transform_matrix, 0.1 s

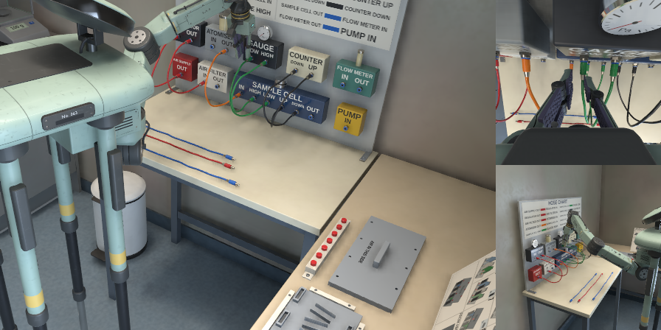R 827 138 289, 28 9 -96, 31 -95 0, 20. Base. Camera -470 -1131 984, 62 57 -54, 71 -70 8
matrix: 0.908 0.311 0.281 0.827 0.298 -0.950 0.087 0.138 0.294 0.004 -0.956 0.289; gripper: 0.020
base: 0.000 0.000 0.000

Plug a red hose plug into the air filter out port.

matrix: 0.866 0.408 0.288 0.796 0.401 -0.912 0.087 0.158 0.299 0.040 -0.954 0.291
